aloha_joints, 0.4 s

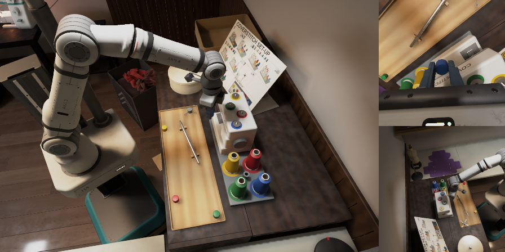R joints -67 26 93 0 61 -145, 277 503 1082, -1 0 -100, -53 85 0, 25. Torso joints 537. Base. Camera 721 135 1762, -52 31 -80, 57 82 -5
[-1.162, 0.446, 1.631, 0.006, 1.069, -2.537, 0.22, 0.537, 0.000, 0.000, 0.000]

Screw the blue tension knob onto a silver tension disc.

[-1.080, 0.584, 1.292, 0.001, 1.266, -2.862, 0.00, 0.537, 0.000, 0.000, 0.000]
